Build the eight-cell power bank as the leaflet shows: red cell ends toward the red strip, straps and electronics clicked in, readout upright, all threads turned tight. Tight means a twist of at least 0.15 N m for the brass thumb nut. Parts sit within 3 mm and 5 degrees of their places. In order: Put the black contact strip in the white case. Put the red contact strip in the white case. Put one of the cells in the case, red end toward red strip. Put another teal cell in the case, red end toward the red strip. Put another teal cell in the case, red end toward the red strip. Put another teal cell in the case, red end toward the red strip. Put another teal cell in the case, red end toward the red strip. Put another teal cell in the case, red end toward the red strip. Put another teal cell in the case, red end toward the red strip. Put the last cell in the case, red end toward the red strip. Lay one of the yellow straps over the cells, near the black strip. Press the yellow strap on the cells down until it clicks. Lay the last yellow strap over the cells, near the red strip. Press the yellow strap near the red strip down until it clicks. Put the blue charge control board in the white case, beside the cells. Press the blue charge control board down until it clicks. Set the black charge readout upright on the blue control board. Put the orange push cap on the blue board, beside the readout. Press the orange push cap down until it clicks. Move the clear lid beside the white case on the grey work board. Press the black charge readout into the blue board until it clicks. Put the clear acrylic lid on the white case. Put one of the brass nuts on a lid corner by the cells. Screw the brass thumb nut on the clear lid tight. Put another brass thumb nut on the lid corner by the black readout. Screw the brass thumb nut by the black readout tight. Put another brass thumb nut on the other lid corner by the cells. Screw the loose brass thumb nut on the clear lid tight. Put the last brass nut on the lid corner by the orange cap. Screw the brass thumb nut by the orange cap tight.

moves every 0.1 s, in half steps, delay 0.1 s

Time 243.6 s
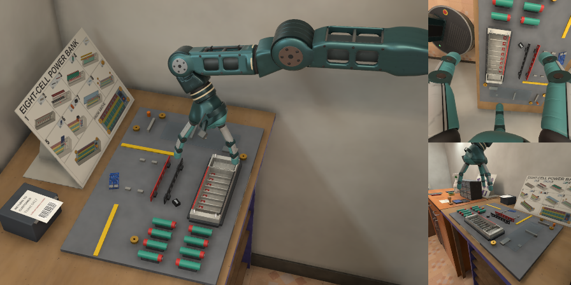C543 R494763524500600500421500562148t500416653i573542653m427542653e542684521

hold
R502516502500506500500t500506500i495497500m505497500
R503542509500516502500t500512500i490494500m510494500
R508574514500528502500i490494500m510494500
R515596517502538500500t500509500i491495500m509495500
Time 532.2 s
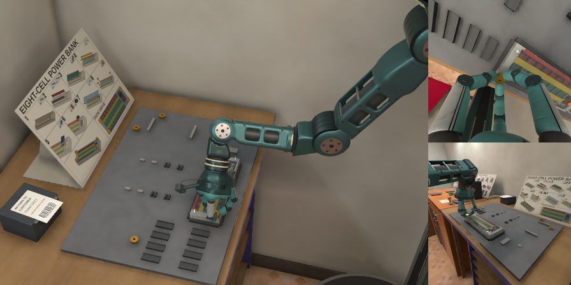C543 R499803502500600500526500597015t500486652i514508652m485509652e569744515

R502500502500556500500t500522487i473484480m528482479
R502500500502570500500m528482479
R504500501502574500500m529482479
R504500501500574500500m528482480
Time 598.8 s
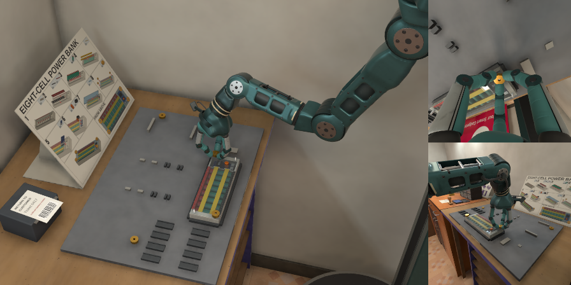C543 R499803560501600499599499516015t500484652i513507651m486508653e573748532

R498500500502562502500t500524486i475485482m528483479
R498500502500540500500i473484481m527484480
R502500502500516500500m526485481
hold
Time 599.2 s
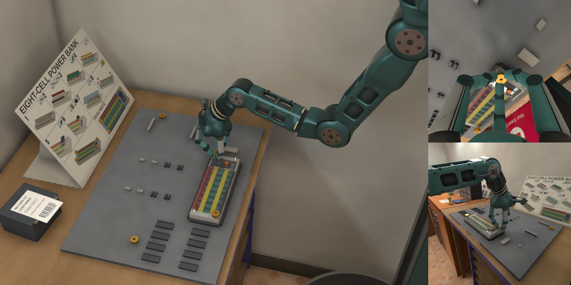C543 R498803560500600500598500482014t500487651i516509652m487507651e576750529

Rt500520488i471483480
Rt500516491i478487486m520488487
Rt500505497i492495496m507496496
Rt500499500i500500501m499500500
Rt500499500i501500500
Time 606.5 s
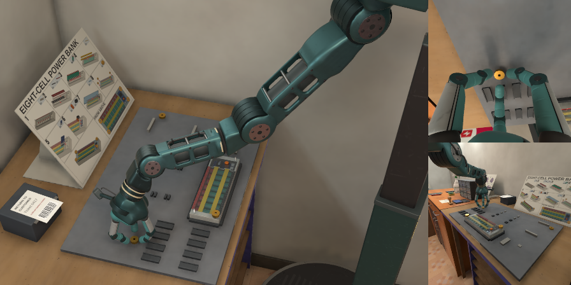C543 R446808487501600500582499557030t500477652i520512652m480512652e521733514

R500510500
hold
hold
Rt500504500i496498500m504498500
Rt500510500i492495500m509495500
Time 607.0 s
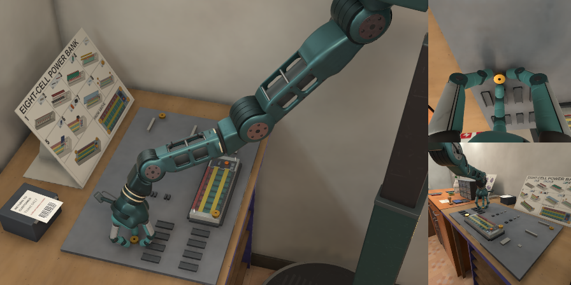C543 R446811487500600500582500557030t500477652i520512652m480512652e520731514

Rt500502500i496498499m503498499
Rt500506498i491495496m508495496
Rt500508496i487492493m512493494
Rt500510496m512493494
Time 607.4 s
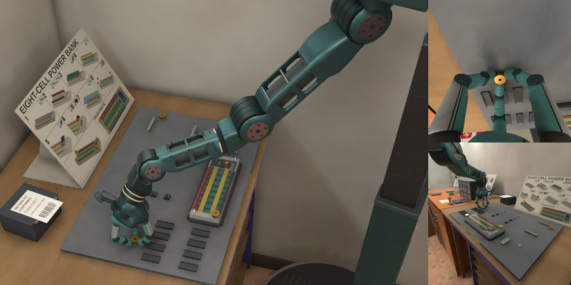C543 R446811487500600500582500557019t500482652i516509652m485509651e520731514

R500488500i488493494
R500466500
R501450504500488500500
R507444509500466500500
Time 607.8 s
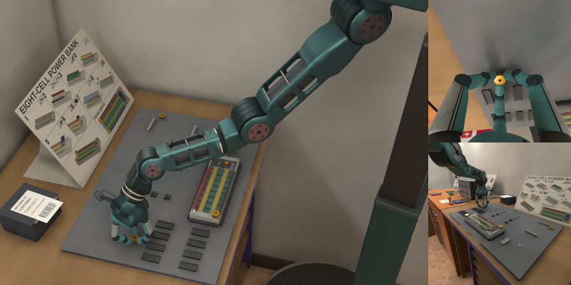C543 R446808487500600500582500557016t500484651i514508651m486508651e521733514

R509454516500442500500
R511472518500422498500
R511488520500412498500
R513496520498408500500
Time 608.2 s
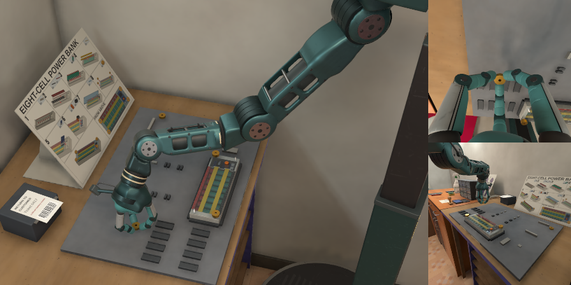C543 R448799489500600501556499583016t500484651i514508651m486508651e521733518

R512500522498406500500
R514500523500406500500
R520498524500406500500
R531498523500406500500
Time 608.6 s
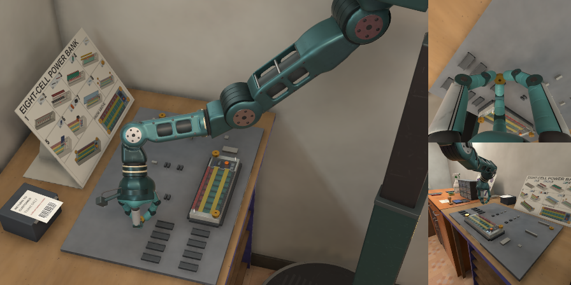C543 R450798494500600500492500600016t500484651i514508651m486508651e513725521

R538498525500408500500
R542498525500408498500
R540498525500408498500
R535498522500406500500
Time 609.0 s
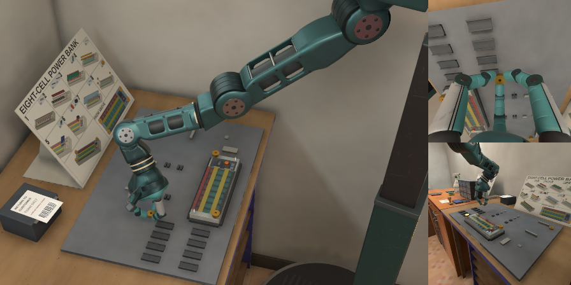C543 R458798499500600500432500573016t500484651i514508651m486508651e507718520

R529500521500406500500
R519500517502408500500
R511498516502408498500
R504498515500406500500
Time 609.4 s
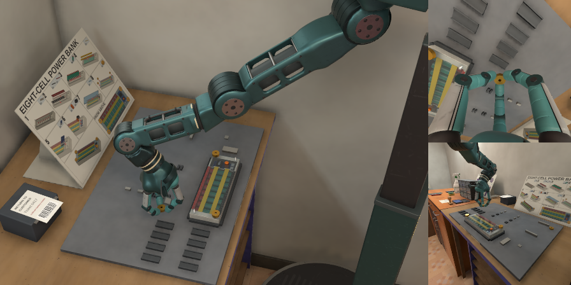C543 R463798504500600500401500515016t500484651i514508651m486508651e507716517

R496498511500406500500
R492502511500408500500
R484498509500408500500i488494494m512494494
R478500508502406500500
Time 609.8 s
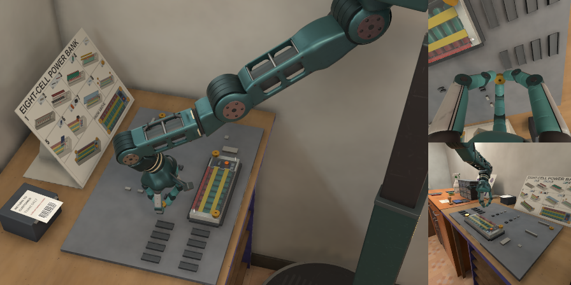C543 R463798506500600499414500450016t500484651i514508651m486508651e507715513

R476500508502406500500
R482500509500406500500
R494502513500408500500
R504502515500408502500
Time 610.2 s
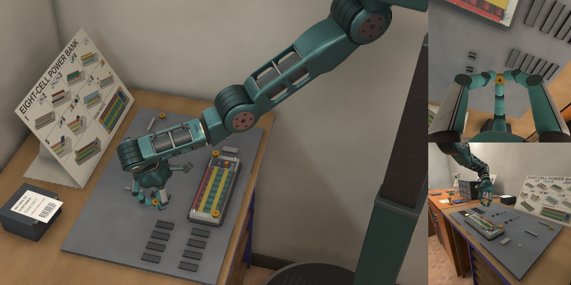C543 R458798508501600499464500407016t500484651i514508651m486508651e513722511

R509500516500406502500
R513498516500406500500
R513498516500406500500
R511500516500408500500
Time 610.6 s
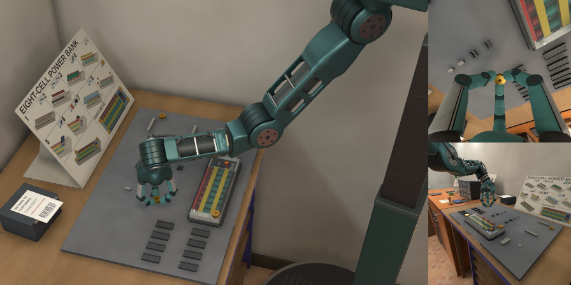C543 R460798511501600499530499405016t500484651i514508651m486508651e528738515

R511500518500408502500
R513500516500408502500
R513500516500408500500i488494494m512494493
R513500516500408500500i488494494m512494493
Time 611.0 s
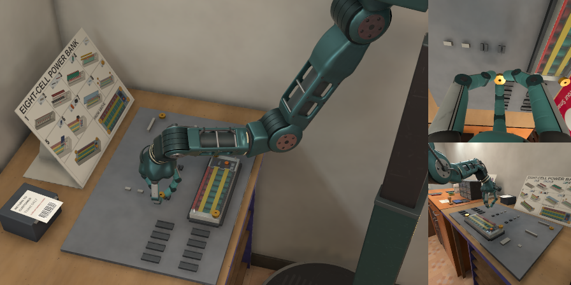C543 R462798515500600500583499444016t500484651i514508651m486508651e541747521

R508498514500426502500i488494494m512494493
R503500509500462502500i488494494m512494494
Ri487494494m512494494
Ri487494494m512494494
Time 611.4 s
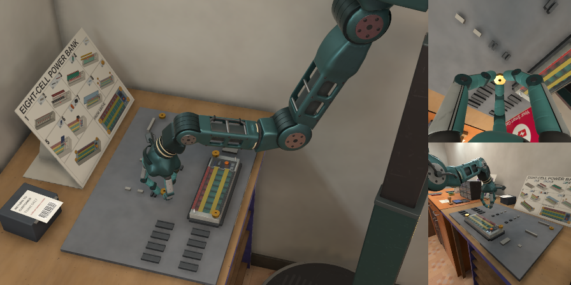C543 R464798517500600500600500490016t500484651i514508651m486508651e546750525

Ri487494494m512494494
R502500500i487494494m512494494 B496500500
Ri487494494m512494494 B483500500
Ri487494494m512494494 B467500498
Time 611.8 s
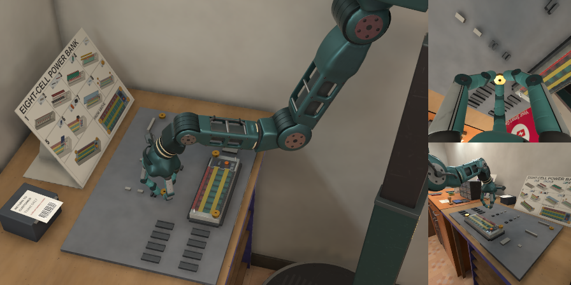C543 R464798517500600500600500491016t500484651i514508652m486508651e547750525

Ri487494494m512494494 B456501492
Ri487495493m512494493 B453501490
Ri487495493m512494493 B460501492
Ri487495493m512494494 B475501493
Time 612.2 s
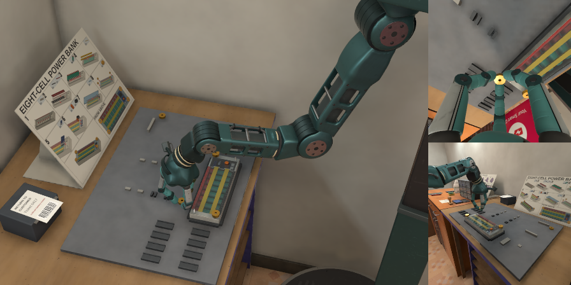C543 R479798508500600500600500492016t500484651i514508652m486508651e561750517

Ri487495493m512494494
Ri487495493m512494494
Ri487495494m512494494
Ri488495494m512494494
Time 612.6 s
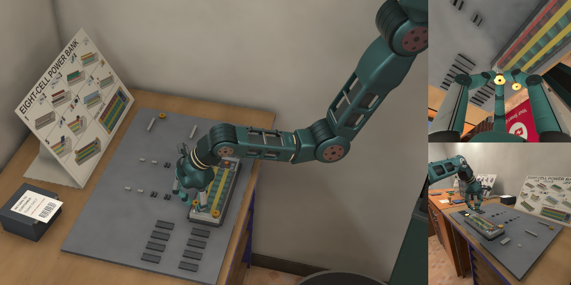C543 R485798507500600500599500490016t500484651i514508652m486508651e567750515

Ri488495494m512494494
Rt500507497i487495494m512494494
Ri487495494m512494494
Ri487495494m512494494
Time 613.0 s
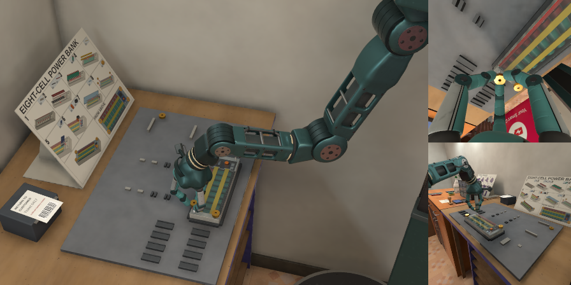C543 R485798507500600500600500490016t500484651i514508652m486508651e566750515

Ri487495493m512494493
Ri487495493m512494494
Ri487495493m512494494 B500500500
R504502499i487495493m512495494
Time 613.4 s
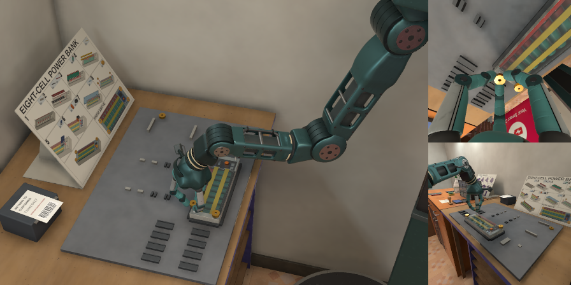C543 R484798507500600500600500490016t500483651i514508652m486508651e567750515

R502506498i487495494m512495494
R500508500i487495494m512494494
R498506502i487495494m512494494
Ri487495493m512494494
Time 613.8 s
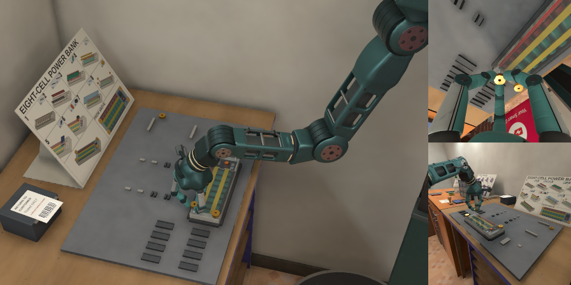C543 R484799507500600500600500490016t500483651i514508652m486508651e567750515

Ri487495493m512494494
Ri487495493m512495494
Ri487495494m512494494
R500500500i487495494m512494494
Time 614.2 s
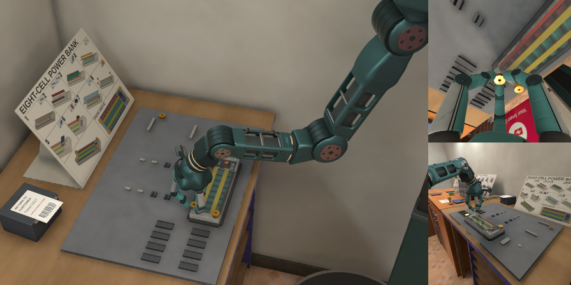C543 R484800507500600500600500490016t500483651i514508651m486508651e567750515

Ri487495494m512494494
R500502500i487495493m512494494
R500506500i487495493m512494494
R502512498i487495493m512494494
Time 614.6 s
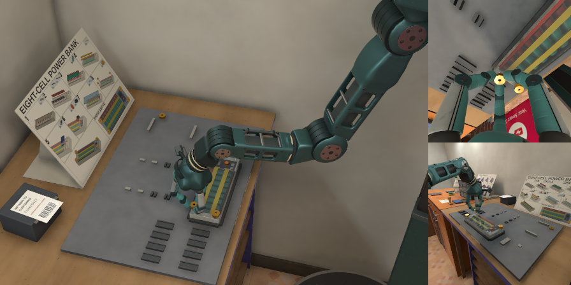C543 R484800507500600500600500490016t500483651i514508652m486508651e567750515

R502512498i487495494m512494494
R500510500i487495494m512494494
R500506500i487495494m512494494
Ri487495494m512494494
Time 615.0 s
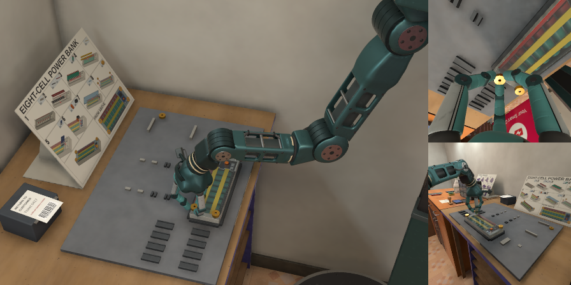C543 R484802507500600500600500490016t500484651i514508651m486508651e567750515

Ri487495494m512494494
Ri487495494m512494494
Ri487495494m512494494
R500504502i487495494m512494494
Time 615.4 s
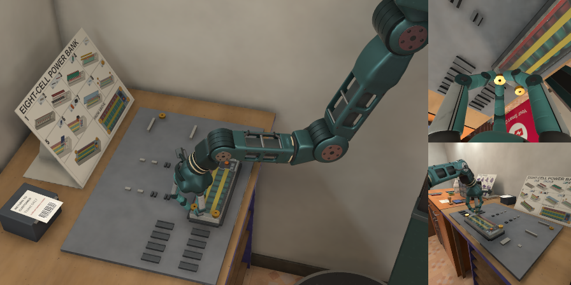C543 R484802506500600500600500490016t500484651i514508651m486508651e567750515

Ri487495494m512494494
R498504502i487495494m512494494
Ri487495494m512494494
R498504500i487495494m512494494
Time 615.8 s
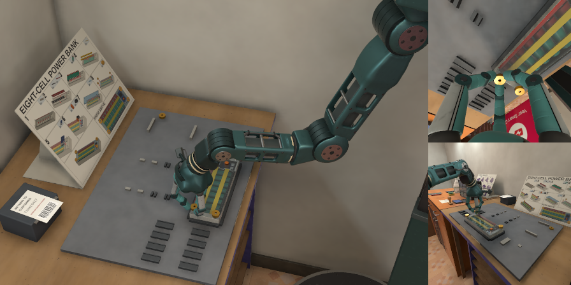C543 R484802507500600500600500490016t500484651i514508652m486508651e567750515

R498500498i487495493m512494494
R501498496i487495493m512494494
Ri486495493m512494494
R502500498i487495493m512495494
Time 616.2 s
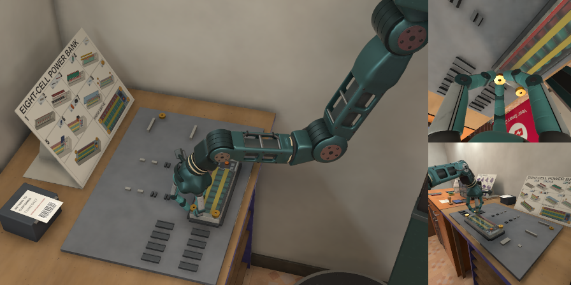C543 R484802506500600500600500490016t500483651i514508652m486508651e567750515

Ri487495493m512495494
Ri487495493m512495494
Ri487495493m512495494
Ri487495493m512495494
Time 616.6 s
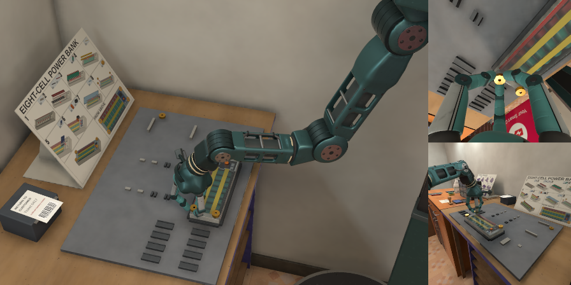C543 R484802506500600500600500490016t500483652i514508651m486508651e567750515

R500500500500502500500i487495493m512495494
R500502500500504500500i487495493m512495494
R500504500500512500500i487495494m512495494
R500504500500524500500i487495494m512495494
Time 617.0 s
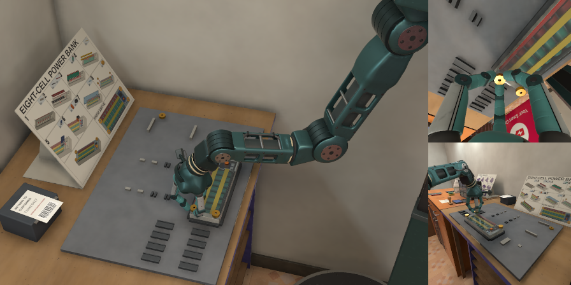C543 R484802506500600500599500488016t500483652i514508651m486508651e567750515

R500502500500556498500i487495493m512495494
R500502498500592498500i486495493m512495494
R500502498500614500500i487495493m512495494
R500500498502622500500i487496494m512495494
